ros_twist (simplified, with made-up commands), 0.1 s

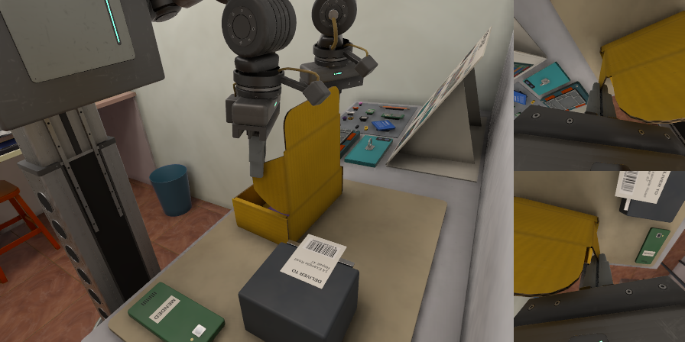R 494 15 168, -11 -5 -99, 35 -94 1, 2. L 521 244 166, -8 9 -99, -66 -75 -1, 2. Base. Camera 759 -339 404, -53 70 -48, 83 55 -11

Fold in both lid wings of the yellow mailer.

right_twist: {linear: {x: 0.003, y: 0.058, z: -0.002}, angular: {x: 0.04, y: 0.02, z: -1.22}}
right_gripper: {position: 0.000}
left_twist: {linear: {x: -0.034, y: -0.039, z: -0.003}, angular: {x: -0.02, y: 0.00, z: 1.20}}
left_gripper: {position: 0.001}
cmd_vel: {linear: {x: 0.000, y: 0.000}, angular: {z: 0.00}}
